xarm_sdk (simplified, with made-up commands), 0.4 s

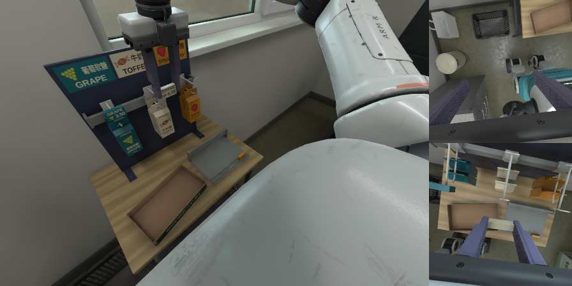R 514 -243 400, 13 0 -99, 3 -100 0, 48. L 256 270 626, 0 0 -100, 0 -100 0, 128. Base. Head -44 47. Camera 128 -55 619, 50 -47 -73, -69 -72 0
right.set_servo_cartesian([513.6, -243.3, 399.8, 179.9, -7.3, 1.5])
right.set_gripper_position(322)
left.set_servo_cartesian([256.5, 270.2, 625.8, 180.0, -0.1, 0.1])
left.set_gripper_position(850)
base.move(0.0, 0.0, 0.0)
head.move(-43.5, 46.7)

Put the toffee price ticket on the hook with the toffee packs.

right.set_servo_cartesian([540.7, -242.2, 403.5, 179.9, -7.8, -1.0])
right.set_gripper_position(305)
left.set_servo_cartesian([256.8, 269.9, 625.7, 179.9, 0.0, 0.1])
base.move(0.1, 0.0, 0.0)
